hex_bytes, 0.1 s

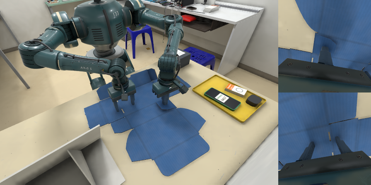R -100 503 456, 0 100 0, -88 0 -48, 70. L 88 495 461, 0 100 1, -89 0 -46, 0. Base. Camera 518, -4 68 73, 100 7 0

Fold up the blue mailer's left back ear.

8008008008008008005D17D78267BB800800800FD3800800800
